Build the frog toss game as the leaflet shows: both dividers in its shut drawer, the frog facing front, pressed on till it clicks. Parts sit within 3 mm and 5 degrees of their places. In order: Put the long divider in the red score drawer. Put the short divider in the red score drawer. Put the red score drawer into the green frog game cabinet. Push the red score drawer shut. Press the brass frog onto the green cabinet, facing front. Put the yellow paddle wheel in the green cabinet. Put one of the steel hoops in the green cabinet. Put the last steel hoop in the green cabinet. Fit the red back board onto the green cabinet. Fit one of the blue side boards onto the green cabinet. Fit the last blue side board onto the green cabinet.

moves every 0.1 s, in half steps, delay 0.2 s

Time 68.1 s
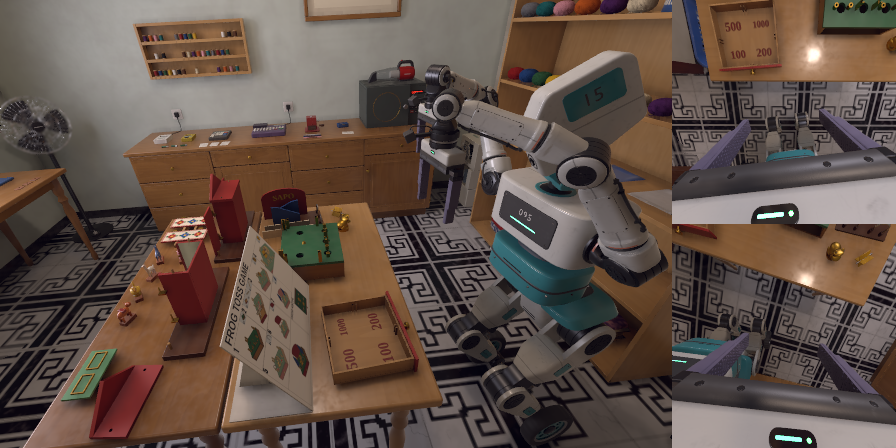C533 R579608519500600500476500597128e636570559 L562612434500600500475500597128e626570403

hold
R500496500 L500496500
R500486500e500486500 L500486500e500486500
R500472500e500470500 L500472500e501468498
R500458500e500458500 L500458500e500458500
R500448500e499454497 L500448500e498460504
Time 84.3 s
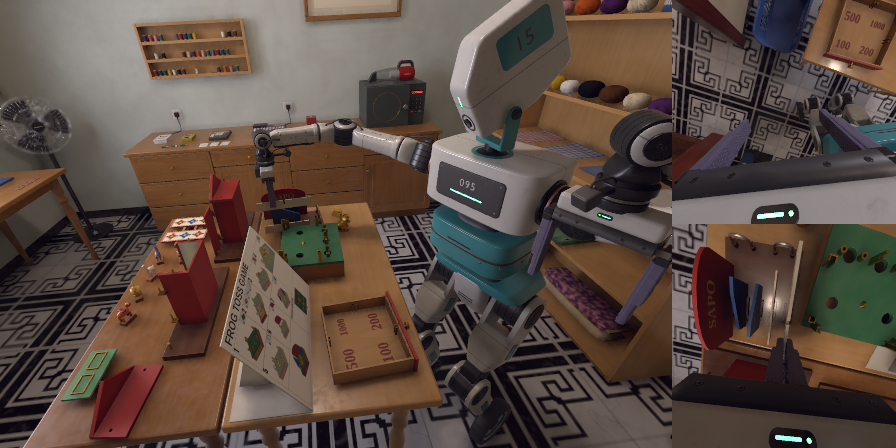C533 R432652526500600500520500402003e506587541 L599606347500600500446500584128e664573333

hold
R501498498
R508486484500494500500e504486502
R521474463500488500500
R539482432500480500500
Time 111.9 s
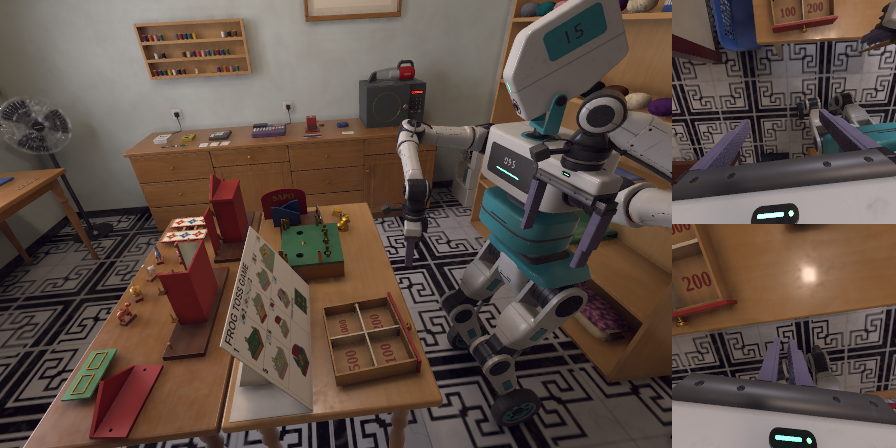C533 R549674458499600500523500597014e562588530 L600606384500600500485500599128e654573344

B533498440
L499500502 B527499450
L502500501 B518499464
B509499482
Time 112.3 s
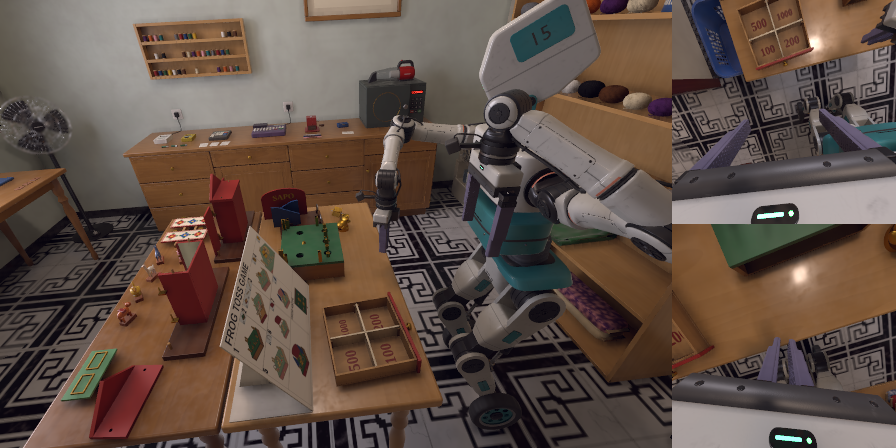C533 R533674478500600500540500592014e558588547 L569606395500600500503500600128e616573347

R502498496
L504500497
R501500498
hold
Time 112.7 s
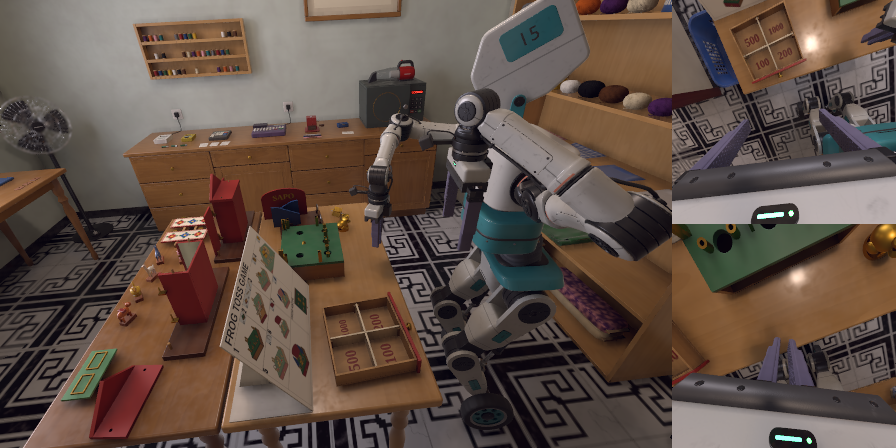C533 R531674481500600500543500590014e558588549 L565606398500600500506500600128e609573348

hold
hold
R512494522 L496484498500494500500
R524486546 L492472498500484500460e504474509
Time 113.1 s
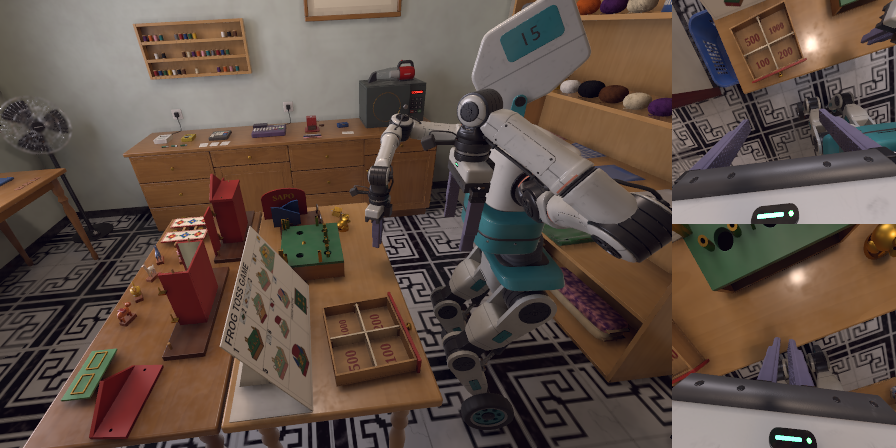C533 R531674482500600500543500590014e558588549 L565606398500600500505500600128e610573348

R536478567 L487494500500470500460e500488504
R543476580 L479532496500456500460e489520495
R544474585 L471568492500442500500e485538490
R546474586 L466588492500430500500e493540487
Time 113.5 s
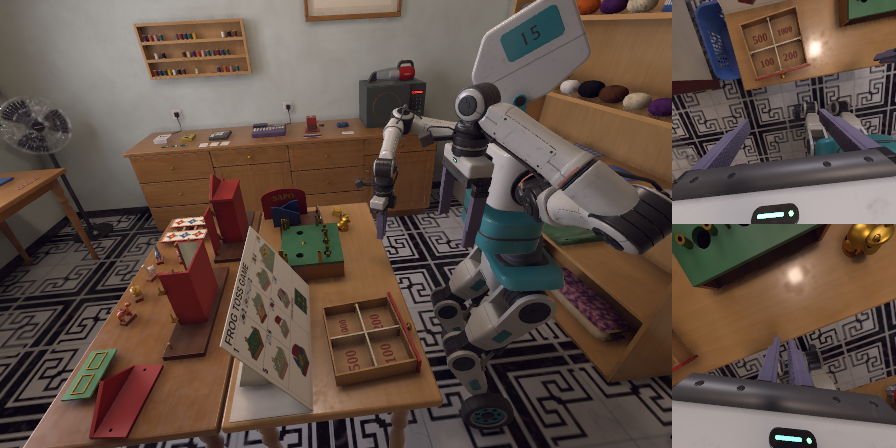C533 R538670495499600500543501590014e562584564 L562606397500600500484500599128e609572349

R546472586 L464600491500422500460e495542488
R545472588 L461608489500418500460e492544489
R545474588 L458610490499414502460e494538490
R547474589 L458610490499414502460e494526495
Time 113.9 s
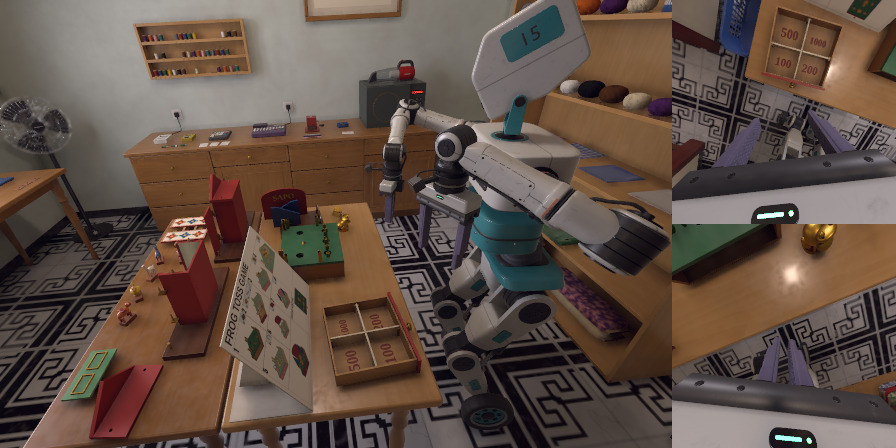C533 R548664514499600499543501590014e573581583 L554628395501600500433501574088e607581346

R547474589 L460606491501418503500e490526497
R546474586 L462600492501422503461e485530499
R546474586 L466590492499430502500e482530500
R547472589 L472578493499442502500e483520503
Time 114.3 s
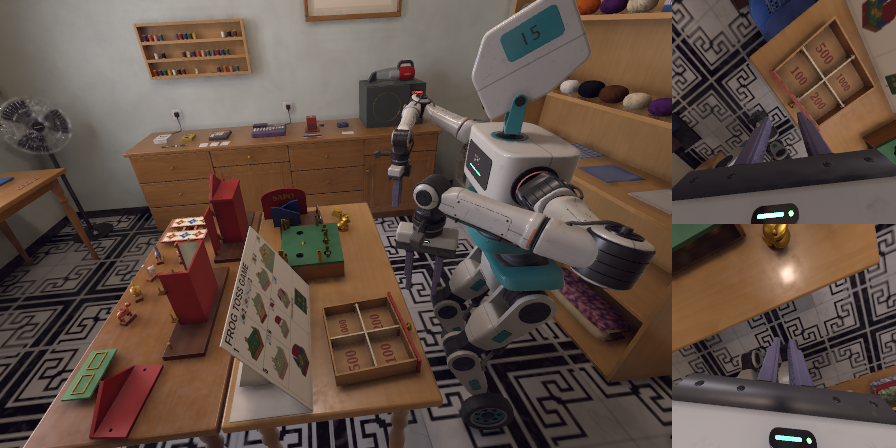C533 R558658532499600499543501590014e590581600 L546651393501600500402501521048e604587346

R546472590 L478572495501456503500e485520504
R547474589 L484570496501468503500
R546474586 L490564497500480500500
R543474584 L494550499
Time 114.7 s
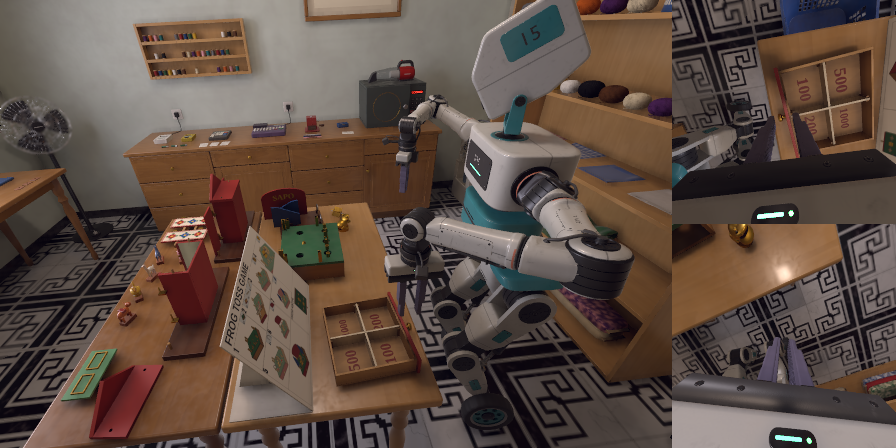C533 R568652552499600499543501590014e613587613 L541668392501600500401501486032e600591346

R535478569 L498530499499498502500
R526484551 L500510500
R513492527
R504498509
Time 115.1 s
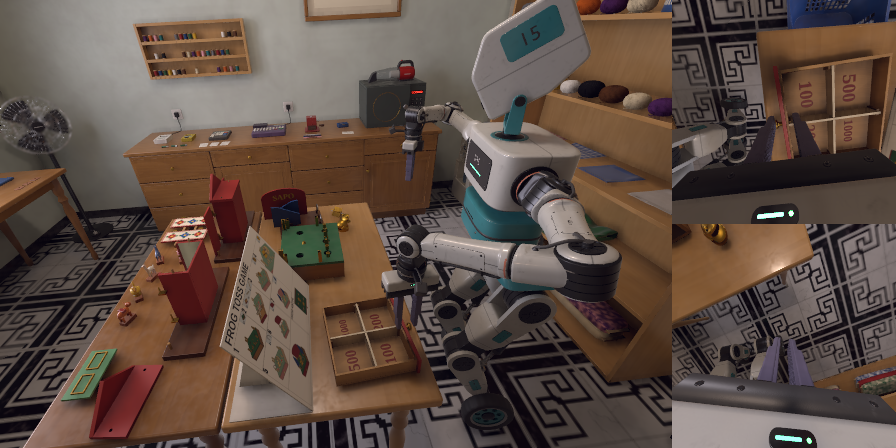C533 R576648567499600499543501590014e630596616 L540675391500600500402500482032e598593347

hold
hold
hold
L498520499
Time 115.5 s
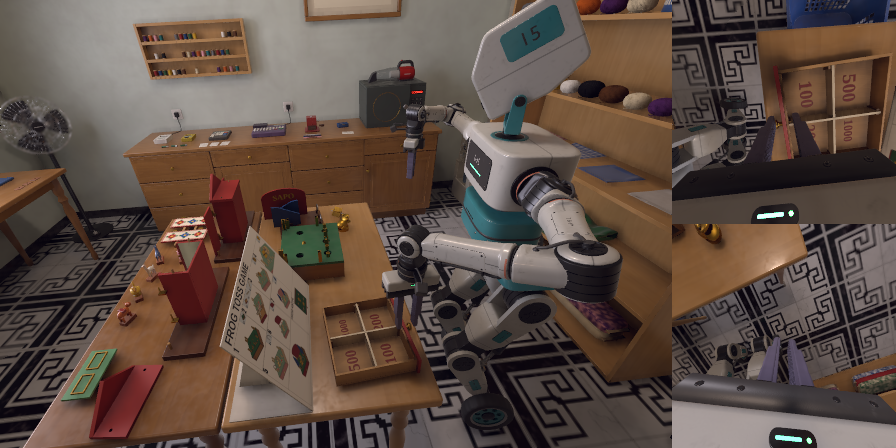C533 R576647567500600500543500590014e631596617 L540675391500600500402500482032e598593347

L499542497
L499548497
L500544500
L500542500
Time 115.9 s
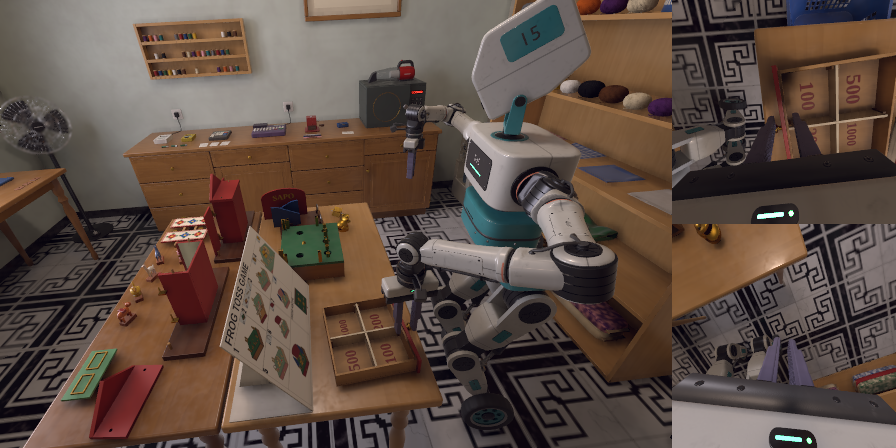C533 R576647567500600500543500590014e631596617 L540682391500600500402500482032e597594347

L500536500500500500468
L500522500
L500508500
L500502500
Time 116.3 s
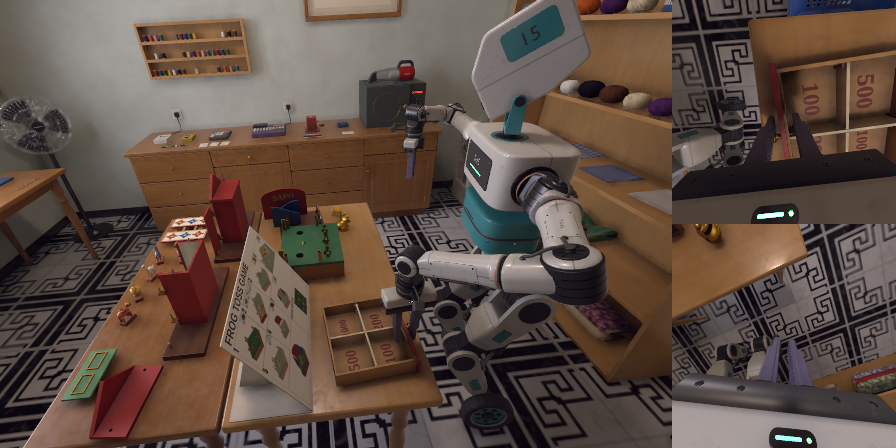C533 R576647567500600500543500590014e631596617 L540689391500600499402500482032e595595348

hold
hold
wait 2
L503482504
L508466515
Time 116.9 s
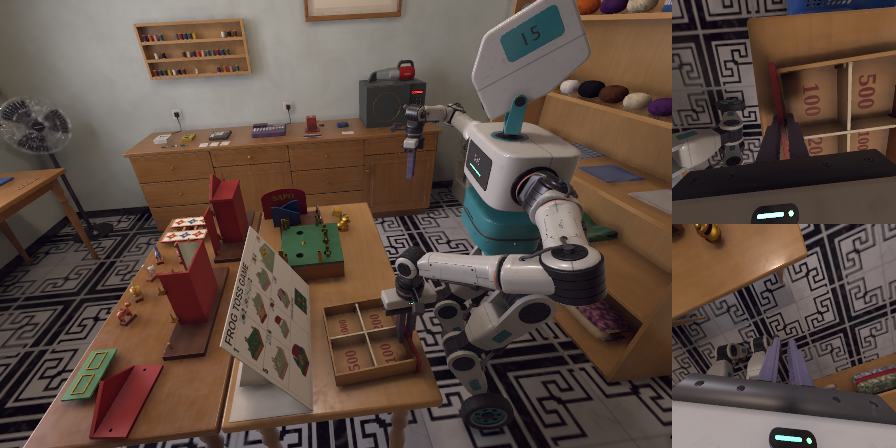C533 R576647567500600500543500590014e631596617 L540690391500600499402500482013e595595348

L518468540501504503500
L534482566501506503500
L540494581501506503500
L542500586502506501500
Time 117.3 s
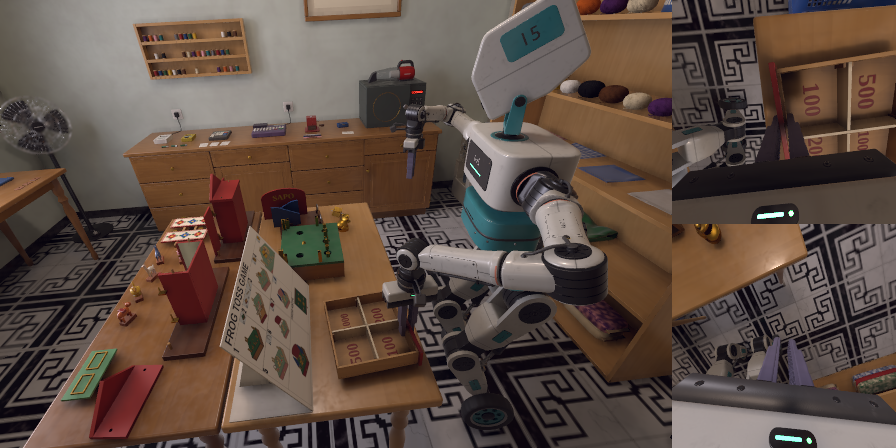C533 R576647567500600500543500590014e631596616 L543685397501600500401501484013e594594348

L544502587502506501500
L545500588502508501500
L545498588502508501500
L541500588502506501500
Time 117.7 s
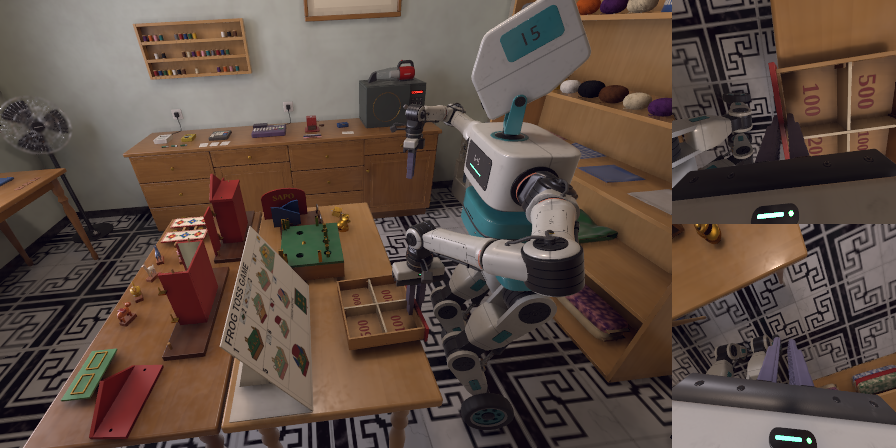C533 R576647567500600500543500590014e631596616 L554685418501600499401500489013e584593354

L536500590502506501500e431492566
L529500593502506501500e428492576
L519498595502506501500e432494582
L508498596
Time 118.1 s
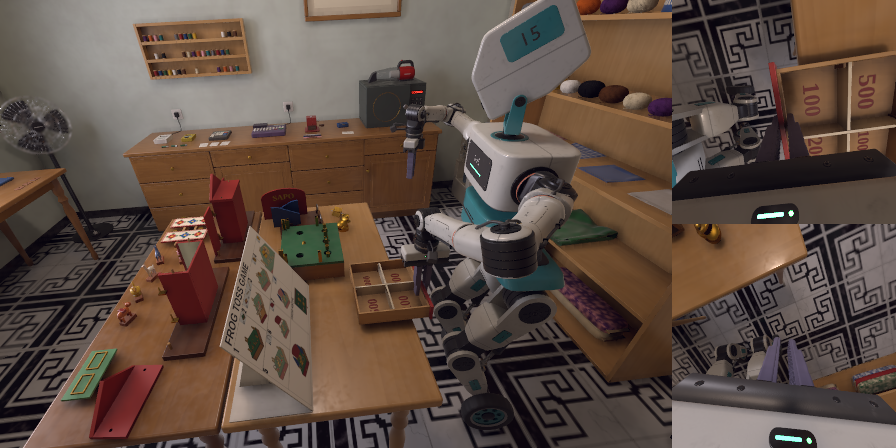C533 R576648567500600500543500590014e630596616 L561685435501600499400501493013e568592369

R500500500 L498500597501504503500
L489498597
L483498597
L479498595502502501500
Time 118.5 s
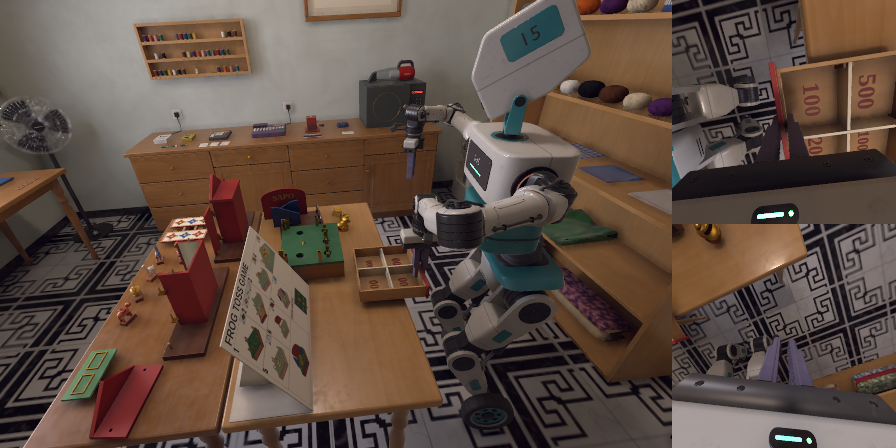C533 R576647567500600500543500590014e630596616 L562685459501600498400501496013e555593390

L480498593e479504590
L480498593503502504500e485502587
L483496579502502505500
L488496559
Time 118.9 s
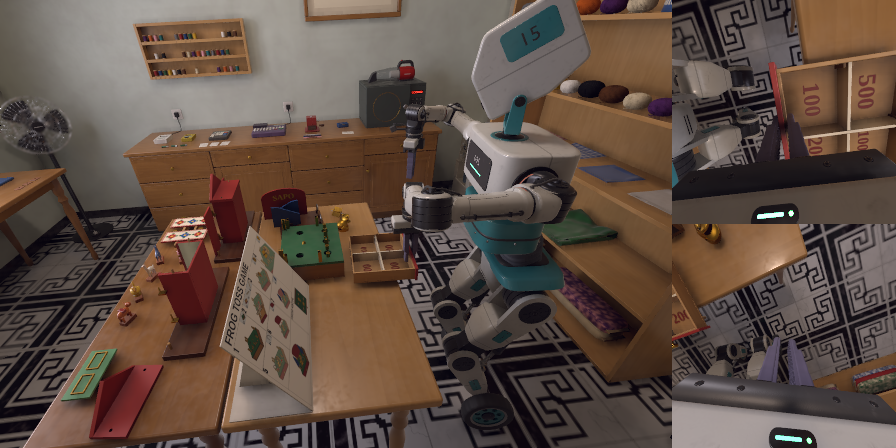C533 R576647567500600500543500590014e630596616 L558686477502600498400502497013e550595410

L493498532
hold
hold
hold
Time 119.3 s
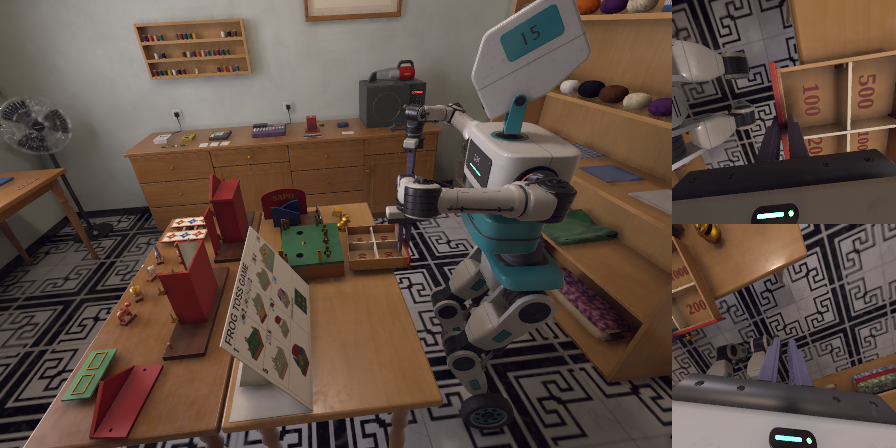C533 R576647567500600500543500590014e631596616 L556685488501600498400501498013e549595418

L498498499
hold
hold
L486498497503502504500
L470500496
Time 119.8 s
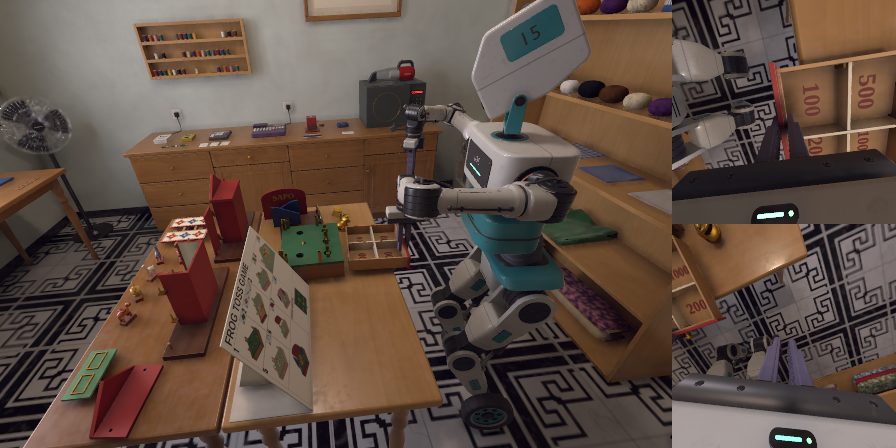C533 R576647567500600500543500590014e631596616 L556685488501600499400501498013e549595417

R500500500 L466500496503502504500
L472498497
L484498492
L495498488501498503500
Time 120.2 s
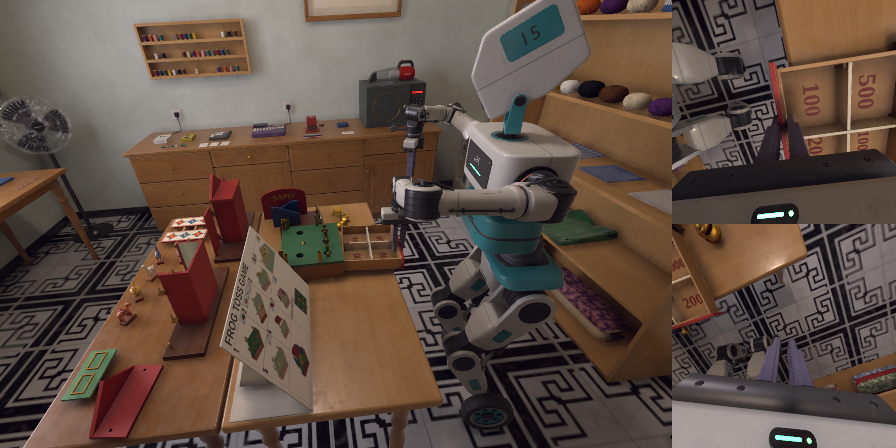C533 R576647567500600500543500590014e631596617 L549686487500600500400500499013e549596415

L492498498501494503500
L484496510499492502500
L478498516499488502500
L478498516501488503500
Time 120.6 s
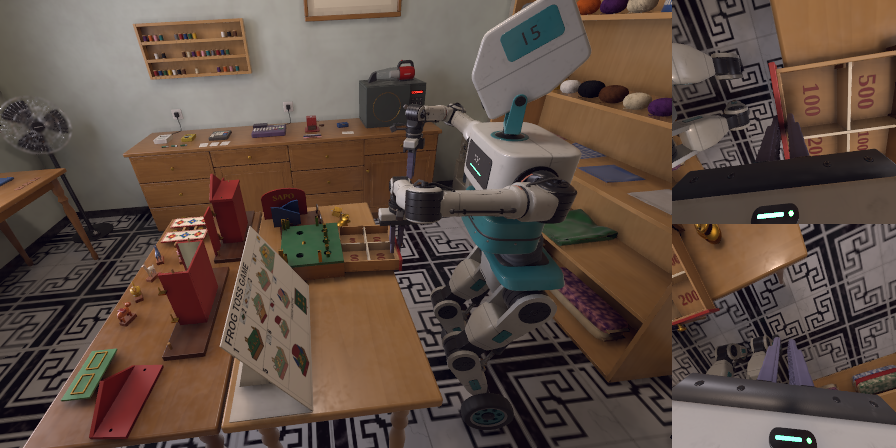C533 R576647567500600500543500590014e631596617 L548686486500600500400500496013e549596415

L488498510
hold
hold
hold
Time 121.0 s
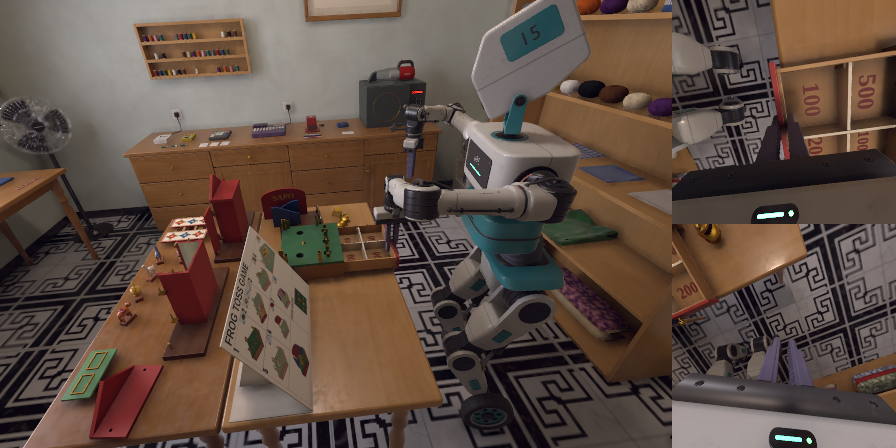C533 R576647567500600500543500590014e631596617 L545686489499600500400499491013e549597417

hold
L475498501
L450496502500498500500
L433498500
L424498495
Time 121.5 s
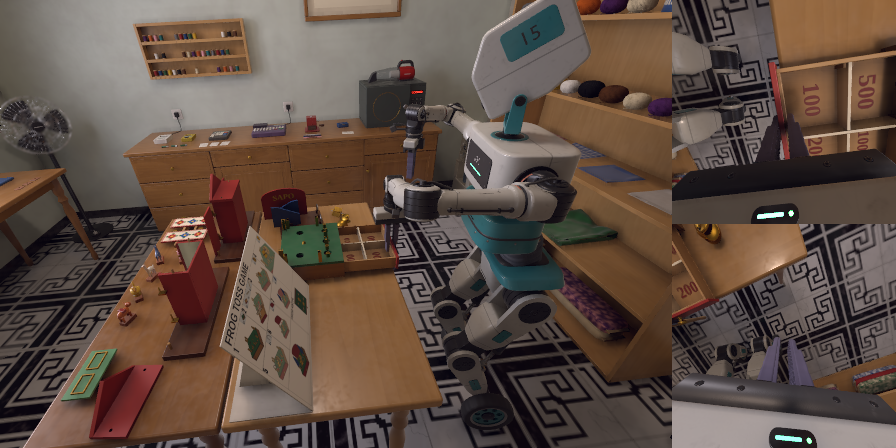C533 R576647567500600500543500590014e631596617 L541686489500600500400500491013e549597417

L416498493
L411498493
L411498493
L418498494
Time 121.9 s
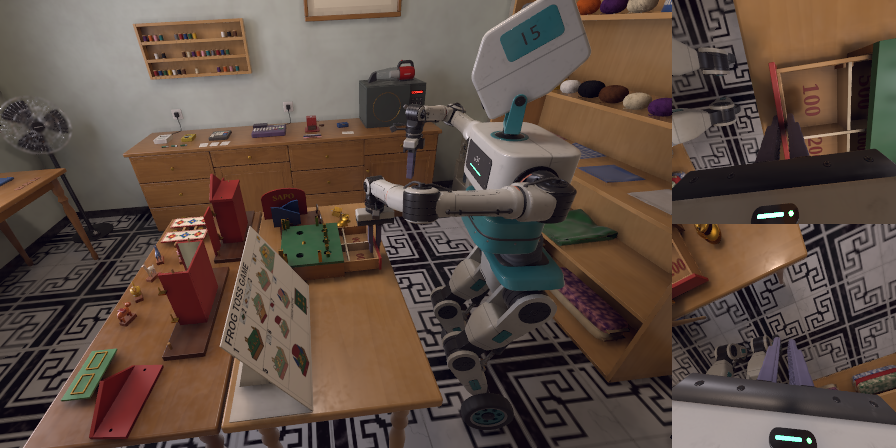C533 R576647567500600500543500590014e631596617 L524686487501600500400501490013e549600420

L433502495
L451504495501500503510
L472504497
L491502500
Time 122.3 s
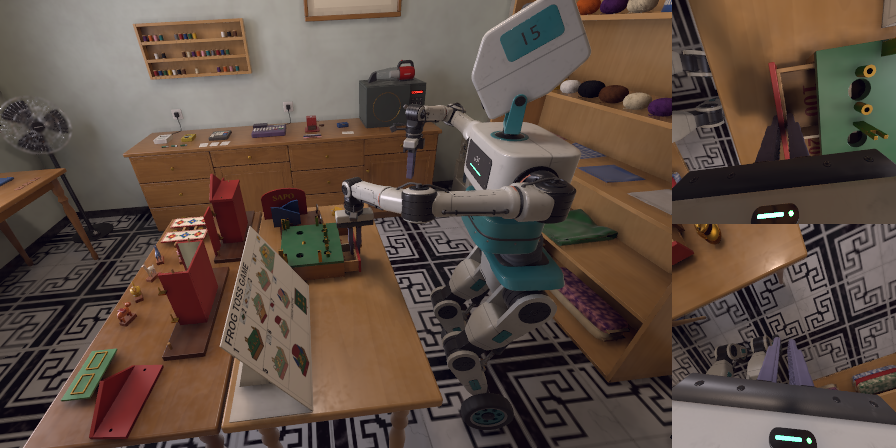C533 R576647567500600500543500590014e631596617 L509686486501600499400501490013e549603426

hold
hold
hold
L500472500
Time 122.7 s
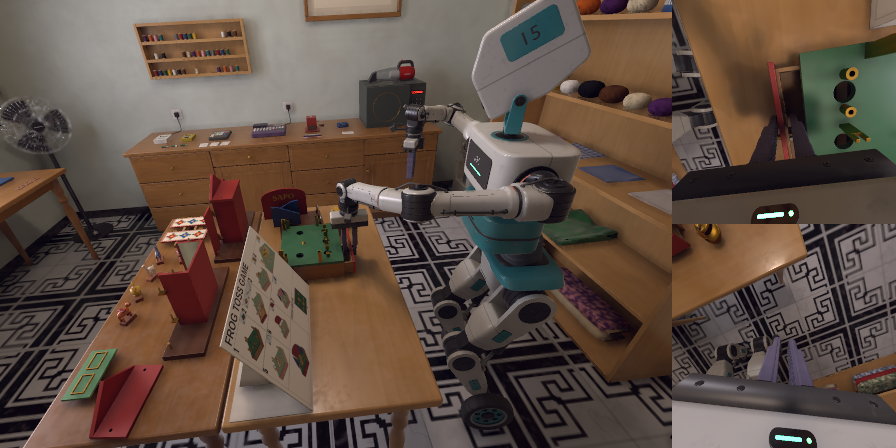C533 R576647567500600500543500590014e631596617 L506686486500600500400500490023e550603426

L500446500
L500436500
L504444500498500499478
L521466499
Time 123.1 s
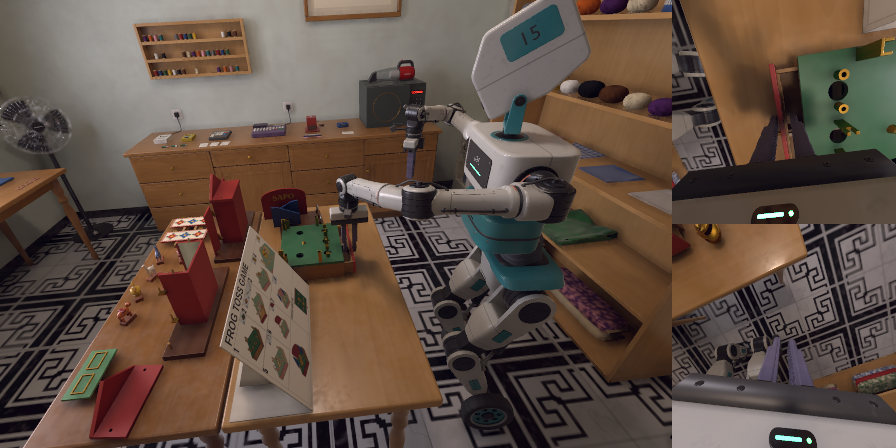C533 R576647567500600500543500590014e631596617 L506679486500600500400500490023e549598425

L540490500
L546500498
L541504498
L523522498
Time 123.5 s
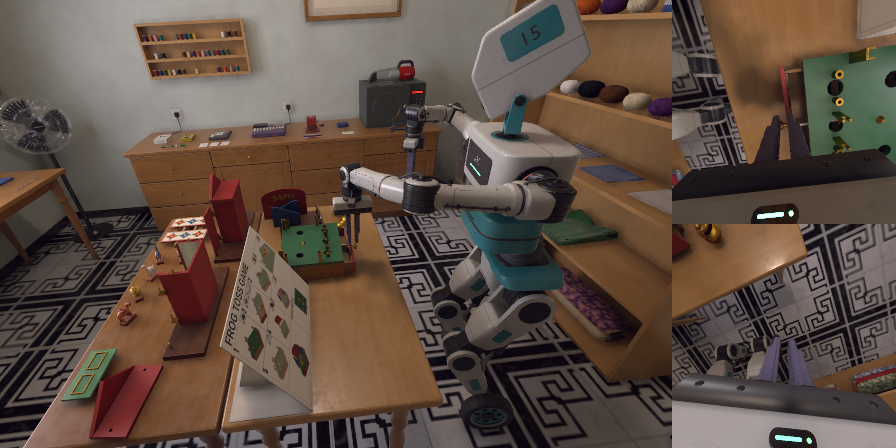C533 R576647567500600500543500590014e631596617 L512673486500600499400500490000e549595421

L507542499e500514500
L500550500
L497544501
L479526498
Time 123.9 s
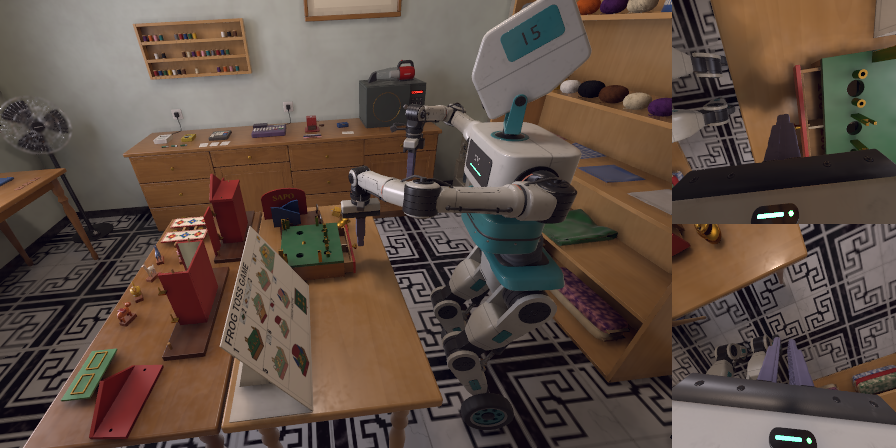C533 R576647567500600500543500590014e631596616 L516679485500600499400500490000e549597420

L460508495
L449500494
L448500496
L459500497
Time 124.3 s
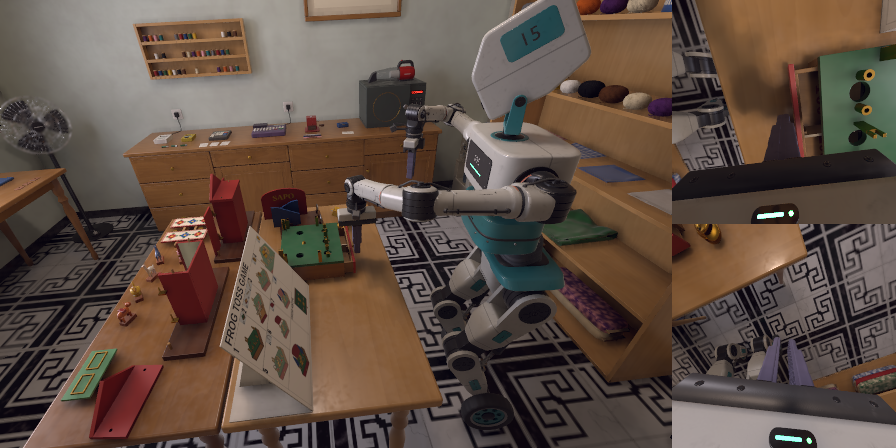C533 R576647567500600500543500590014e630596616 L510683485501600499400501490000e549601424

L472500497
hold
L496500500
hold
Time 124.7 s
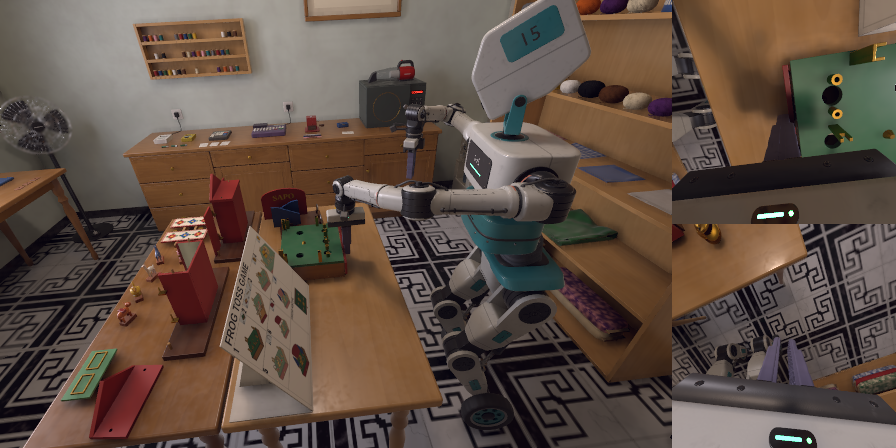C533 R576647567500600500543500590014e630596616 L503683484501600499400501490000e550602428

hold
hold
L504490500
L509476500
L506452501
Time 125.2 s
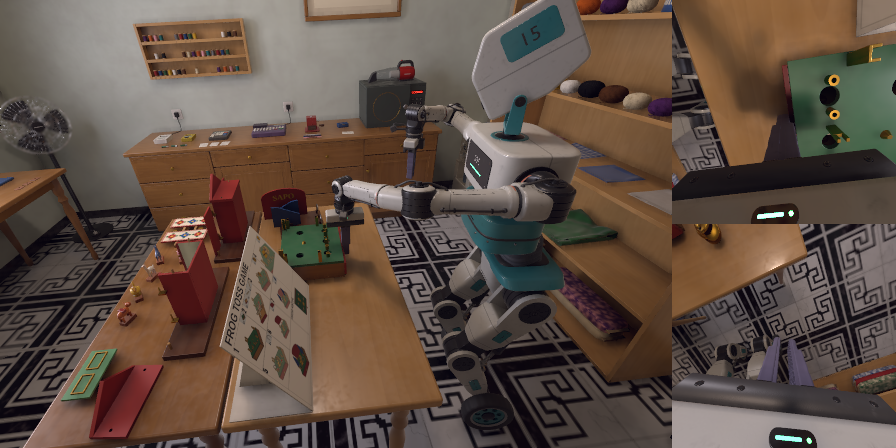C533 R576647567500600500543500590014e630596616 L503683484500600499400500490000e550602427

L502430501
L502418501
L502420501
L502432501
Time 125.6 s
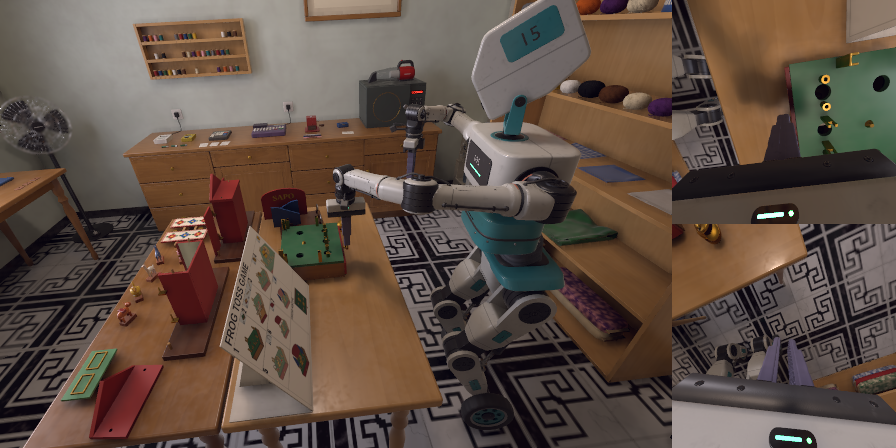C533 R576647567500600500543500590014e630596616 L504669484500600499400500490000e550594425

L500448500
L500470500
hold
hold
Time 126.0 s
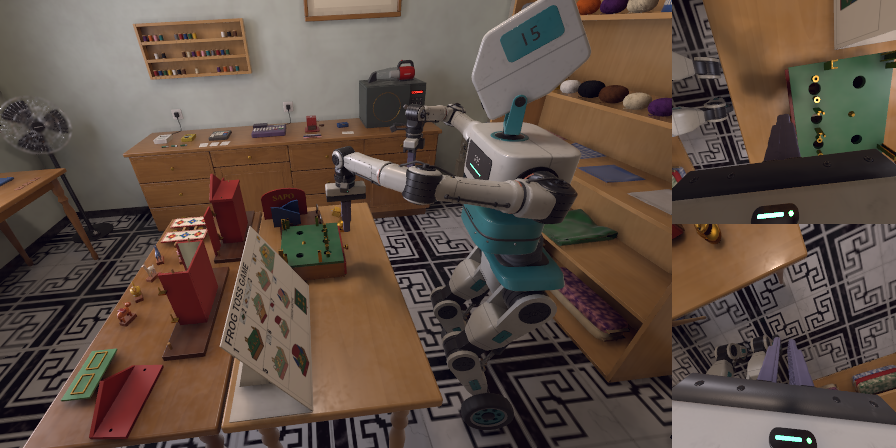C533 R576647567500600500543500590014e630596616 L504657484500600499400500490000e550588426

hold
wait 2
B508500504
B523500509
B539500515
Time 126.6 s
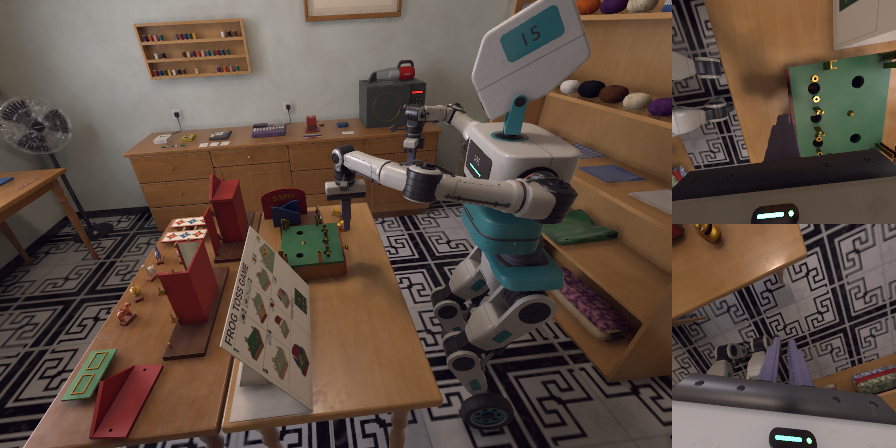C533 R575647567499600500543500590014e629596617 L503657484500600499401500490000e549589425

B550501519
B555501522
L499500497 B554501522
L501500498 B547501519
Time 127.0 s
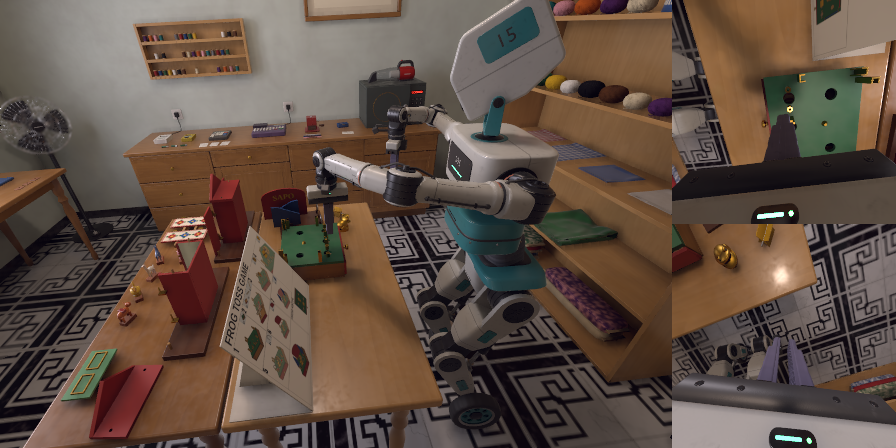C533 R550647564500600500538500593014e602596616 L483657477500600499401500485000e533588421

L502500501 B536501514
B520500508
hold
hold
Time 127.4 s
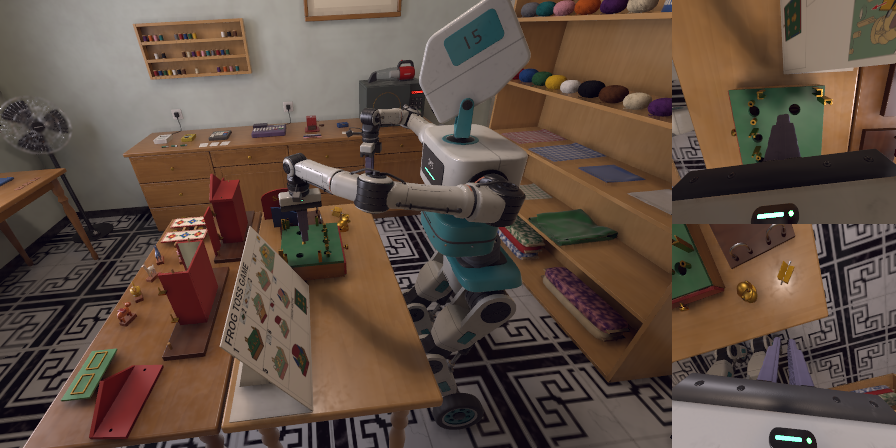C533 R529648560500600500533500594014e579596615 L466658470501600500402501480000e519589417

hold
hold
hold
hold
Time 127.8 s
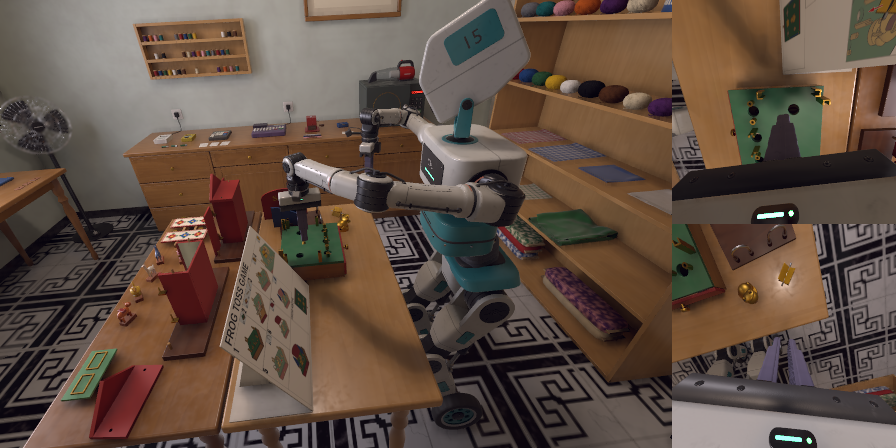C533 R530647561500600500533500594014e580596615 L467658471500600499402500480000e519589417

hold
R496480496500496500500 L517498479500506500500
R489464490500488500540 L538494456500514500500
R474476480500476500540 L553490435500520500500
R462502469500464500540 L563490424500522500500
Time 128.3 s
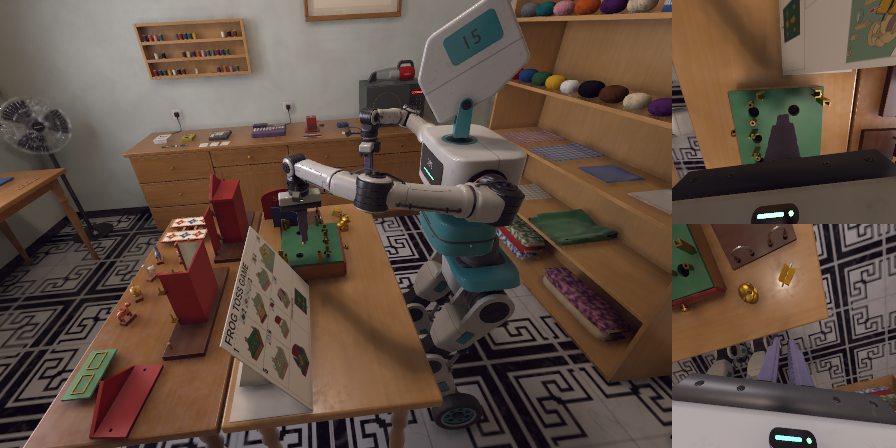C533 R529645560500600500531500595014e577594615 L470657468500600499401500483000e520587409

R448528460500450500540 L567490420501524498500
R438544453500442500533 L571490417501526498500
R434552449500436500500 L571490417499526497500
R432552448499434502500e421482460 L570490419499524497500
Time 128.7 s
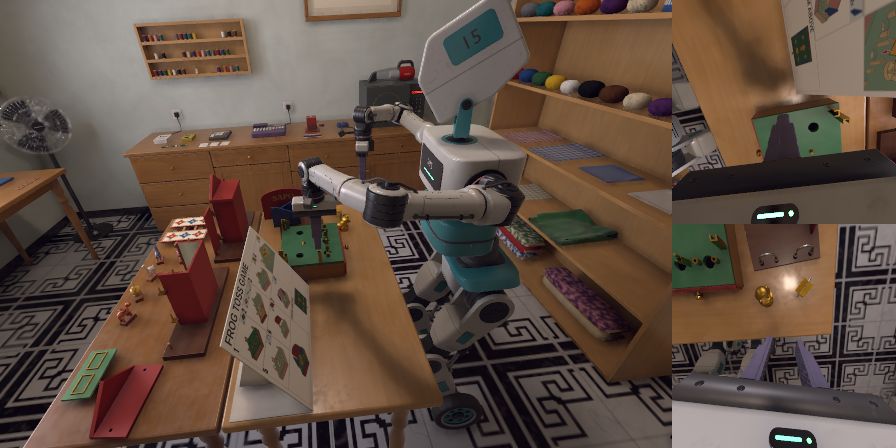C533 R518648551501600500495500600064e564589610 L486655449499600500400499503000e527585386

R438550453501442503500 L570490419499524497500
R448546460501452503500 L571488417501526498500
R462550469499462502500 L571488417501526498500
R471554478499474502500 L571490417499526497500
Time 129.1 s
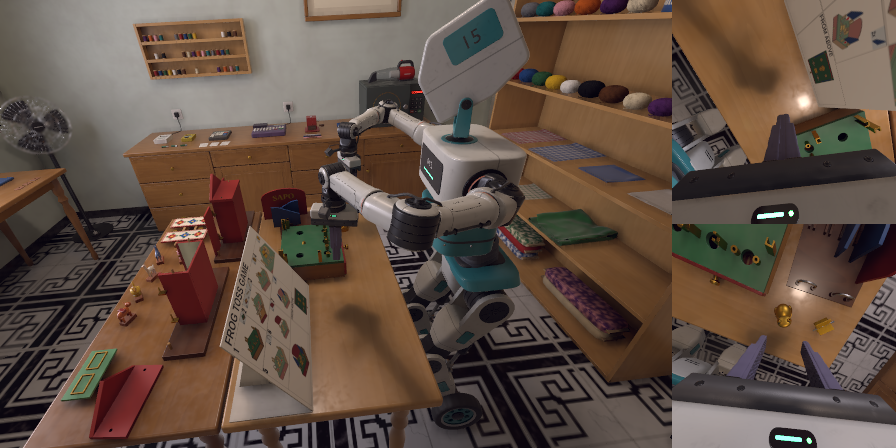C533 R507658542501600501457500590064e548587602 L499653434499600500402499519000e540585367

R483554489499486502500 L570490419498526499500e583506432
R493546496499494502500 L570488419498524499500
R498526499 L571488417499524497500
L571490417499526497500
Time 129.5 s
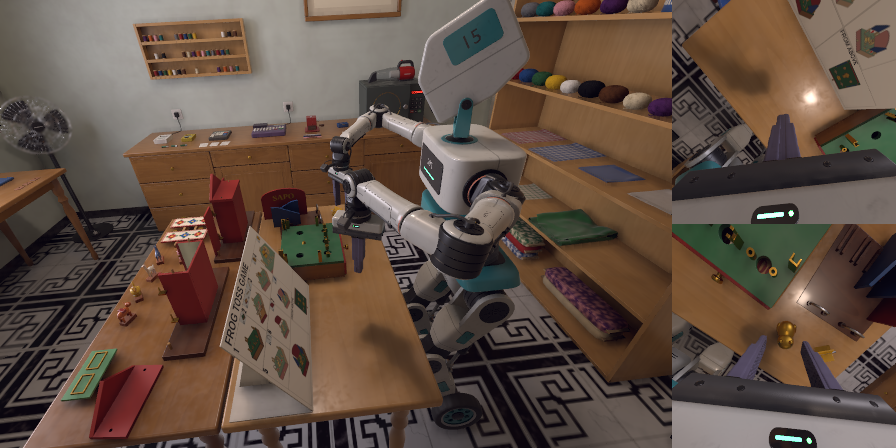C533 R501669538501600500442500581064e543590599 L514651416499600500407499537000e558587351

L569490416499526497500
L567490420499524497500
L556492434498520499500
L539494453498514499500
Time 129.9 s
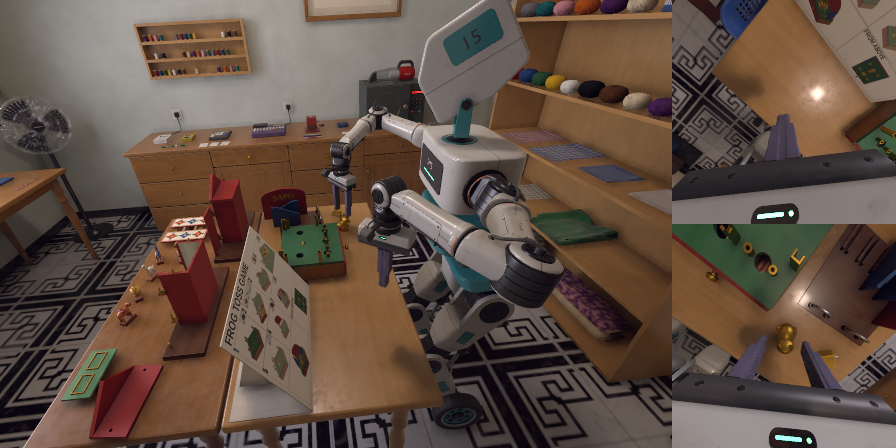C533 R501671538500600500442500581064e543591599 L530648399499600501416499554000e582594342

R500500500 L520496474499508497500
L507498490
L501500498498500499500
hold
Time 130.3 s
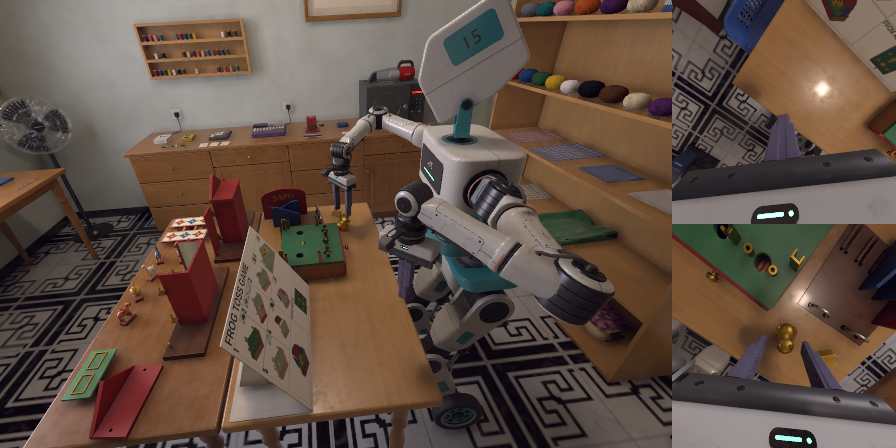C533 R501671538500600500442500581064e543591599 L537647390500600501421500561000e591597340

R500504500500498500500
R496522503
R494540504500498500500e495506497
R494548504500498500500
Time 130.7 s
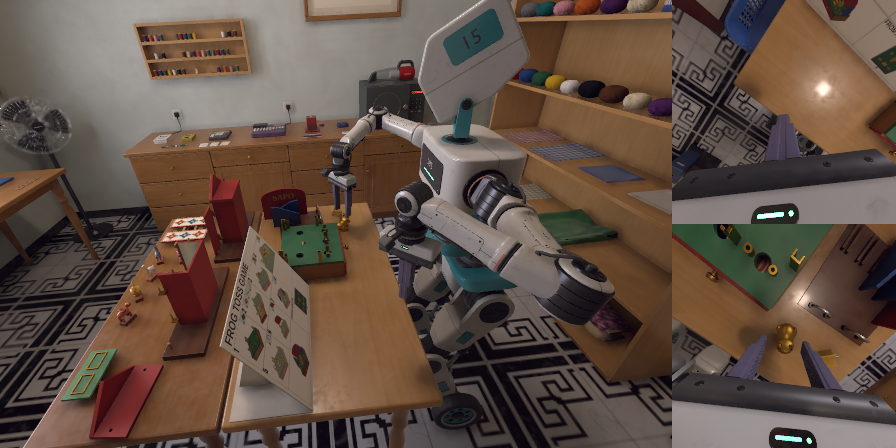C533 R501672538500600500441500581064e543592599 L537647390500600500421500561000e591597340

R497546501500498500500
R500544500
R500538500500500500460
R500522500500500500460
